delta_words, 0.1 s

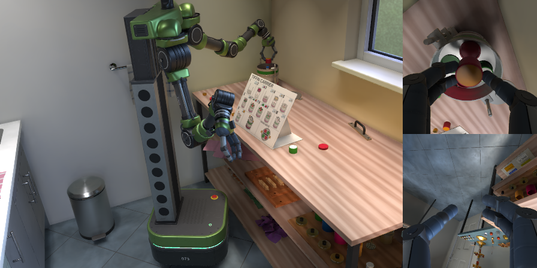R 52 747 1253, 23 87 -45, 46 31 83, 36, tips 0 -27 145, 12 26 147, -12 26 147. L 397 783 2608, -1 100 -2, 97 0 -24, 32, tips 0 25 145, 12 -24 147, -12 -24 146. Base. Camera 1762, -4 45 89, 100 9 0

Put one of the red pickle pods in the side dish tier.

R right 0 open 1t500500500i500500500m500500500 L right 4 down 33 away 14 tipaway 1 close 15t500485495i500514496m500513497 B500500500
